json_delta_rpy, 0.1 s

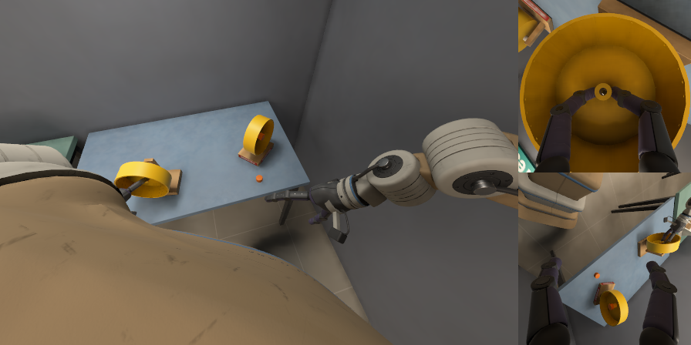R 254 30 299, -16 52 -84, -20 81 55, 126, tips 0 -74 146, 0 74 147. L 174 596 131, 90 18 -41, -41 69 -59, 16, tips 0 15 145, 0 -18 146. Base. Camera 75 35 721, 48 25 -84, 46 -89 0

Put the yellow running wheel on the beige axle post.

{"left": {"position": {"x": 5.4, "y": 3.6, "z": 0.0}, "grip": 0.01}}
